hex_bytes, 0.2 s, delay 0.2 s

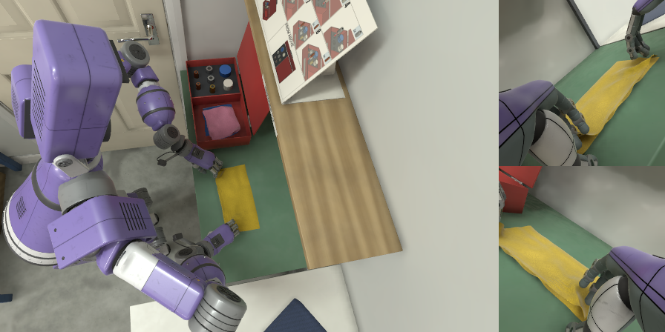R 22 1088 168, 13 95 28, 82 -26 51, 41, tips 15 24 124, 21 90 125, 4 70 125, -13 70 122. L -36 1084 381, 26 96 -12, -92 29 27, 21, tips 15 -25 124, 21 -68 125, 4 -54 123, -13 -69 122. Base. Camera 1113, 10 93 36, 99 -11 0

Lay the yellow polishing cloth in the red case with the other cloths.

8048067E880080080092580080080080080080080080080080080080080180A7F07E48007FFCBD800800800800800800800800800800800800800800800
